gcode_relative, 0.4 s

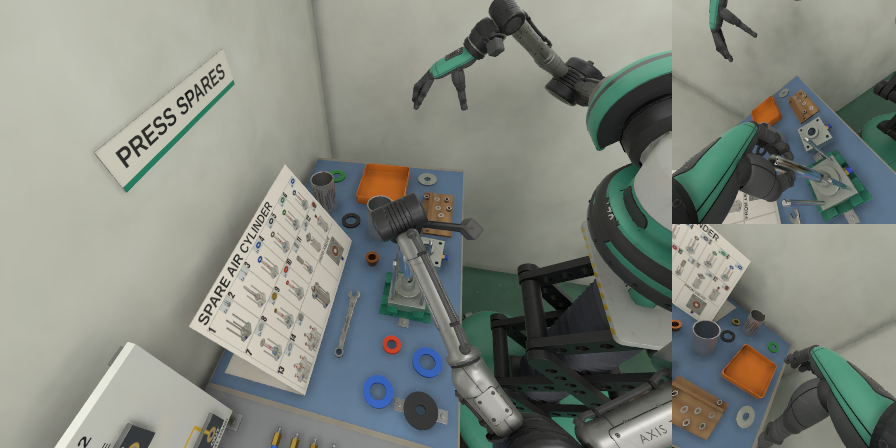R 411 -345 298, 0 0 -100, 100 0 0, 96, tips 15 -12 123, 21 106 124, 4 106 125, -13 107 122, -28 104 102. L 439 48 199, 0 0 -100, 0 100 0, 11, tips 15 -34 123, 24 -60 125, 6 -60 124, -10 -43 56, -22 -41 51. Base. Camera 426 465 729, 25 -63 -74, -96 -26 -10

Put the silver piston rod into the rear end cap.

T2 G91 G1 X-1.8 Y1.4 Z-3.8 A0.0 B0.0 C0.0 S0.0
T2 M100 (thumb) -0.6 1.7 0.8
T2 M100 (index) -0.4 1.4 0.1
